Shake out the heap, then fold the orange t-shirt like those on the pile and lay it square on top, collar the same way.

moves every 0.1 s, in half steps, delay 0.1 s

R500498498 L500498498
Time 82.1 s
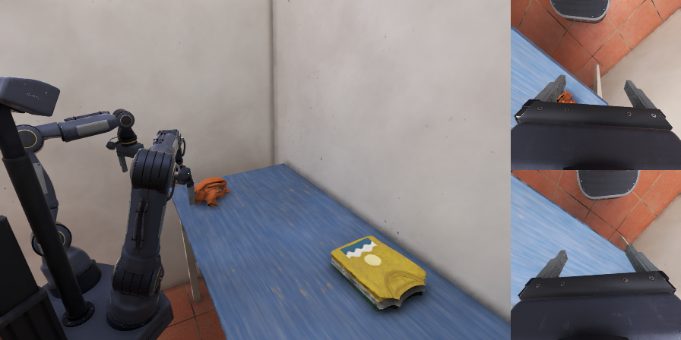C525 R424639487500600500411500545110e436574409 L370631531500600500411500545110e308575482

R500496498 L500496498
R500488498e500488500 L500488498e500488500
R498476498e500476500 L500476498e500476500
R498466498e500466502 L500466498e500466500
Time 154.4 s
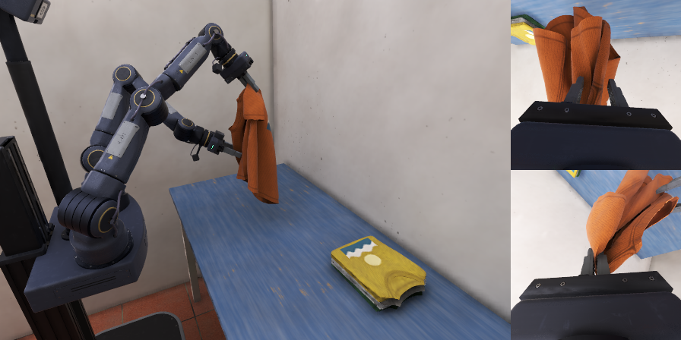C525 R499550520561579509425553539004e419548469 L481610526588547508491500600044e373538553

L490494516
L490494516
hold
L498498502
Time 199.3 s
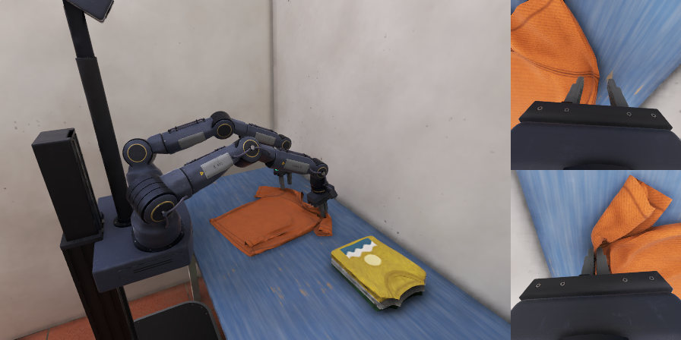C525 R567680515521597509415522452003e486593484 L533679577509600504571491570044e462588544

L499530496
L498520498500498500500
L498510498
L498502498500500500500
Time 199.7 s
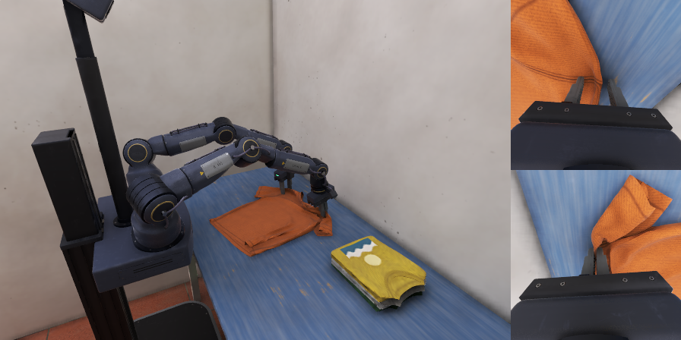C525 R567680515521597509415522452003e486593484 L533684576508600504570492571044e463592545

hold
hold
L498500498500500500460
L498500498500500500460
L498500498500500500460
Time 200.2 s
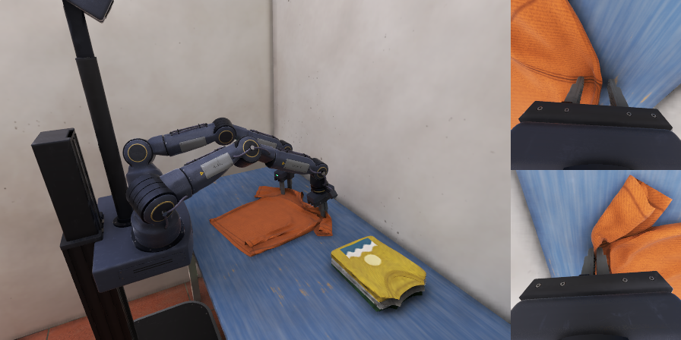C525 R567680515521597509415522452003e486593484 L533684576508600503570492571040e463593545

L498500498500500500460
hold
hold
hold
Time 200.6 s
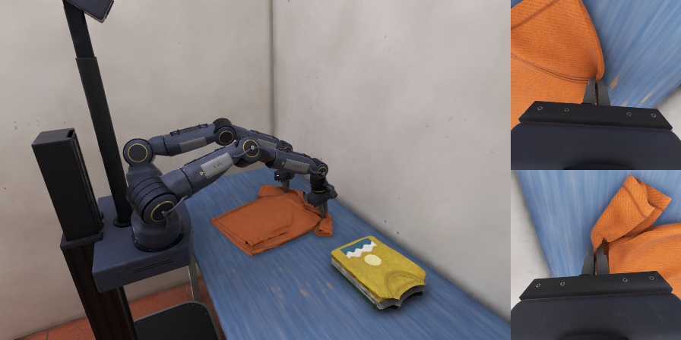C525 R567680515521597509415522452003e486593484 L533684576507600503570492571003e463593545

hold
hold
hold
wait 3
R491482495500500500500e493492507 L493480497502504498500
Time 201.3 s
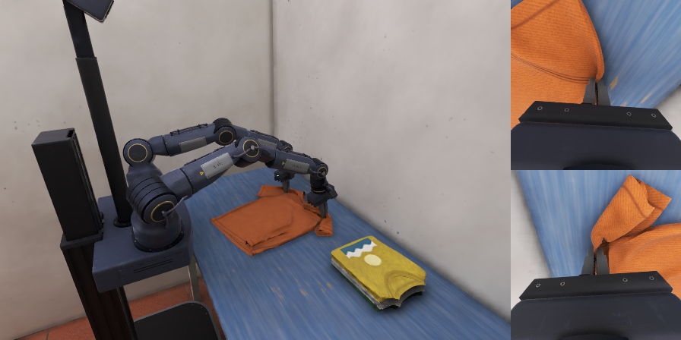C525 R567680515521597509415522452003e486593484 L533684576507600503570492571003e463593545

R484464490500502502500 L487458496502508498500e496456485
R473442486499504504500 L483430493503514495500
R467432481499506506500 L478418491505516495500
R462426480499508506500 L476412490506518497500
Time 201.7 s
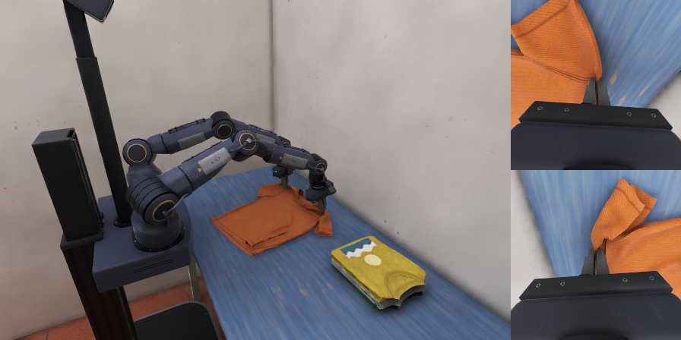C525 R563672513519598508414520454003e482582485 L530674575510599505575489565003e460577541

R460424478499508504500 L472412488504518497500
R458422478501504504500 L470414487502514498500
R456422481502502502500e461432494 L467416483499512496500
R456424479502500502500e456436493 L463420482499510496500
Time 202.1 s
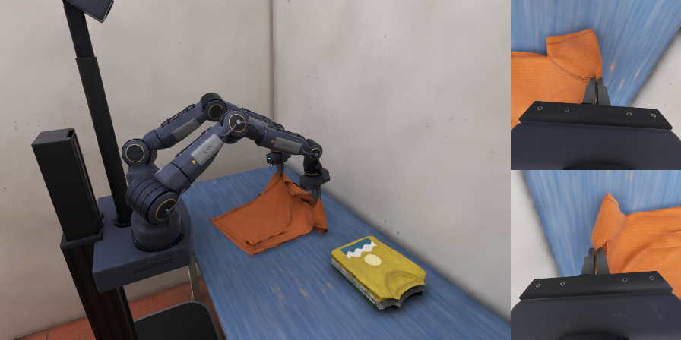C525 R555655509516598508411518458003e474565484 L525656573514599505581486556003e452560539

R454424479502500502500 L459420482499510496500
R452424477504500501500 L458424480500508498500
R450422478504502499500 L456422479500510498500
R452424477504502499500 L454426477499510496500e445444486
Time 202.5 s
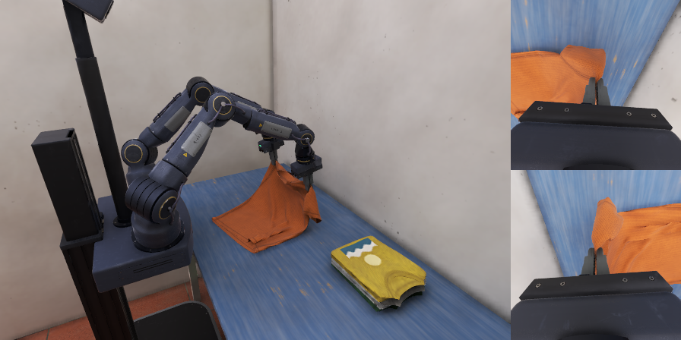C525 R545639505516598511411519459003e463550480 L516639569517599504585484551003e440545537

R452424477 L452426479499510496500
R450424478502500502500e451450473 L454424477500508498500
R450422478504500501500e449452472 L454422477500508498500
R452424479504500501500 L454426479499508496500
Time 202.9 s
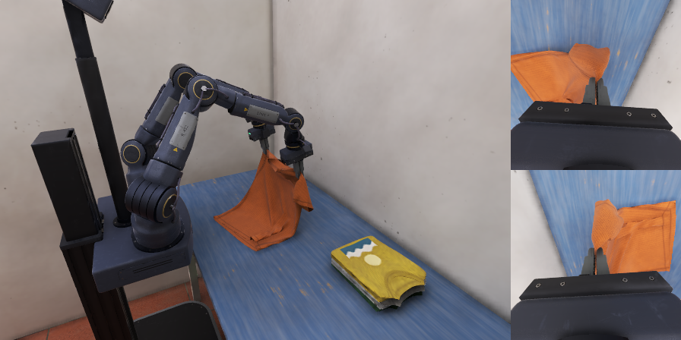C525 R534623500516598513411520460003e452538473 L506623564520598502587481545003e426533534

R454422479504502499500 L454424481499510496500
R454422481 L456424481501508496500
R456422481504500497500e449468462 L458422480501506496500
R459422482503500495500 L460420480501502496500
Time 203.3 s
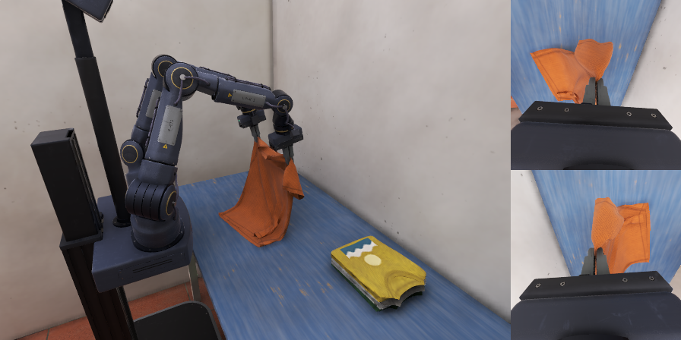C525 R525606496516597516410521461003e440529464 L497606560524597501589478539003e410526535

R459420482503500493500 L461420482503500493500
R461418482503500493500 L461418482503500493500
R461418482503500493500e452480455 L459418482503500493500
R463420482503500493500e453486461 L461418484503500493500
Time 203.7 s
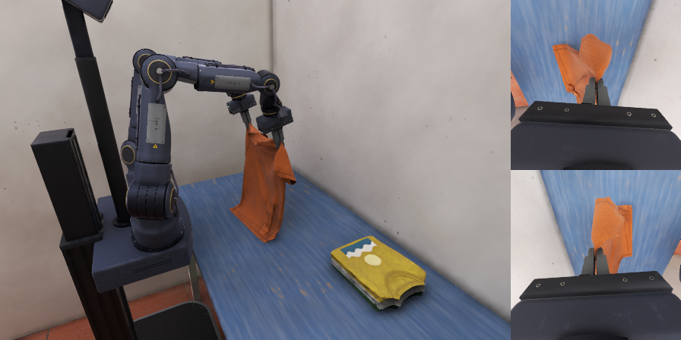C525 R516589492521596519411527462003e429524454 L489589556528596502588473538003e395522536

R461418482503500491500 L463418484503500493500
R461418484503500491500 L463418482503500493500
R463418484503500493500 L463418482503500493500
R465418483503500493500e471494468 L463416484503500493500
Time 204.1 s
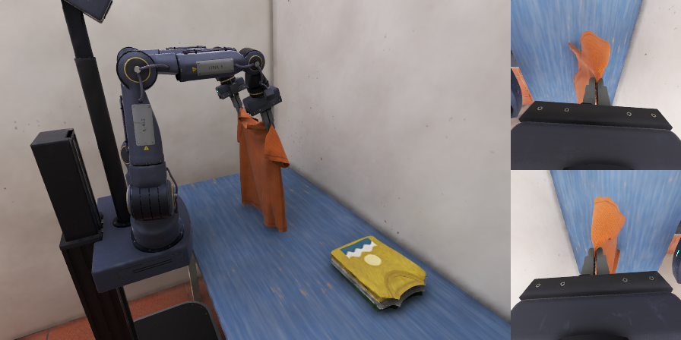C525 R508571489526594521413533463003e420521443 L481571553533594505587468538003e382522540

R467422485501500494500 L465420483503500493500
R472434488501500494500 L471434486503500495500
R478452491 L478454489503500495500
R489474494 L489476494
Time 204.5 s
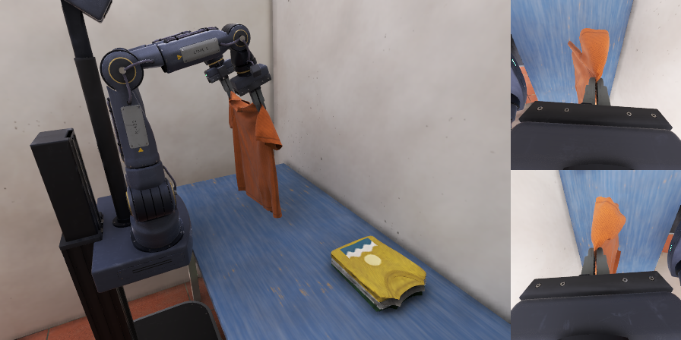C525 R502556486531593522415537463003e416520438 L474556550537593507585463537003e377523543

L495492497
L500498498
hold
hold
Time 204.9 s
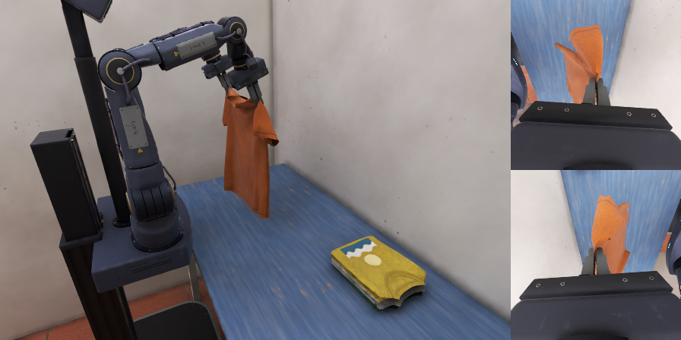C525 R501554486530593522415537463003e416520438 L473554550538592507585462537003e376523544

hold
hold
R496500499502500498500
hold
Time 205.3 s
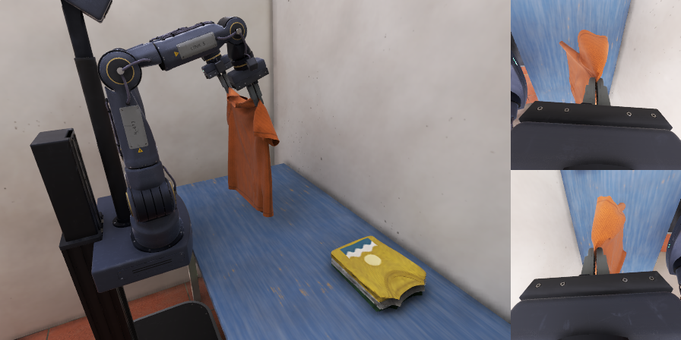C525 R501554486530593522415537463003e416520438 L473554550538592507585462537003e376523544

hold
hold
hold
hold
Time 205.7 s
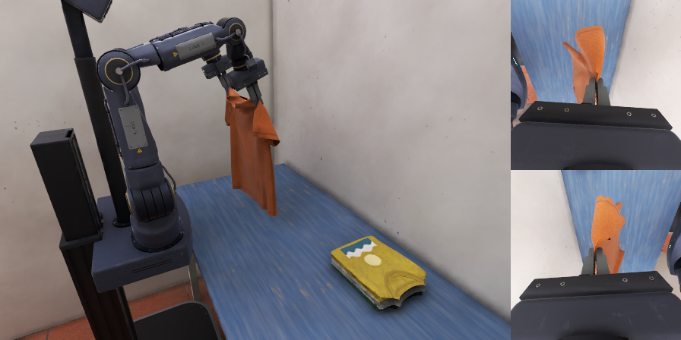C525 R501554486531592523415538463003e415520438 L473554550538592507585462537003e376523544

hold
hold
hold
hold
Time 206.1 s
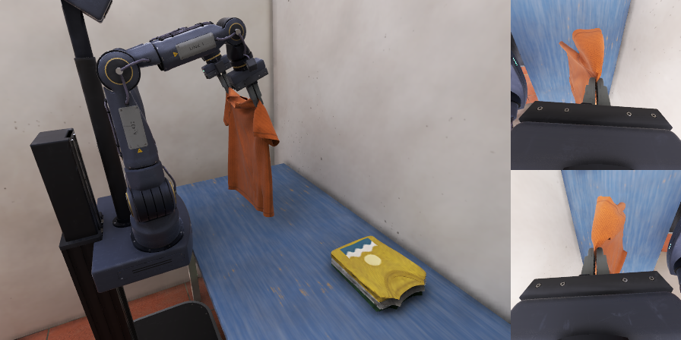C525 R501554486531592523415538463003e415520438 L473554550538592507585462537003e376523544

hold
hold
hold
hold
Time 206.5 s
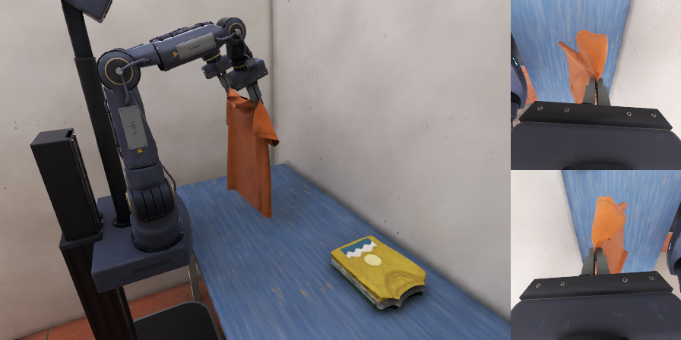C525 R501554486531592523415538463003e415520438 L473554550538592507585462537003e376523544

hold
hold
hold
hold
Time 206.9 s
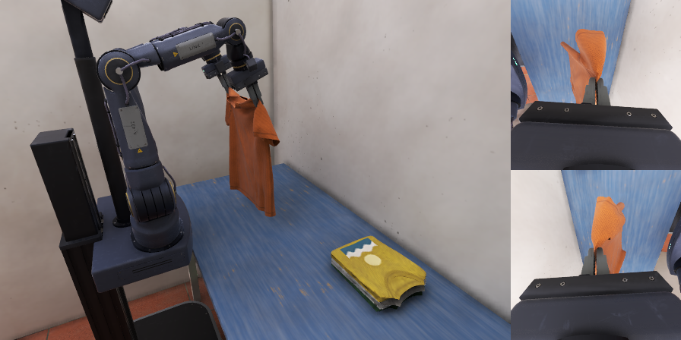C525 R501554486531592523415538463003e415520438 L473554550538592507585462537003e376523544

hold
hold
hold
hold
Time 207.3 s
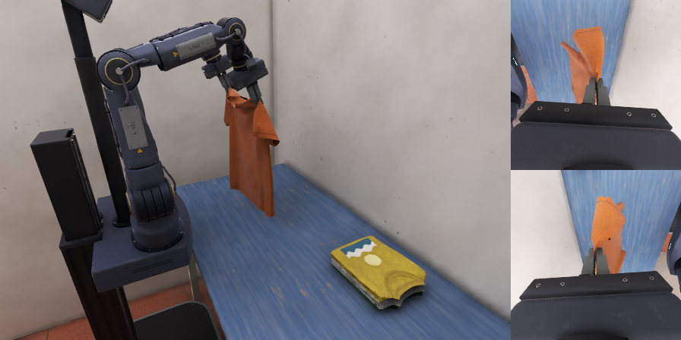C525 R501554486531592523415538463003e415520438 L473554550538592507585462537003e376523544

hold
hold
hold
hold
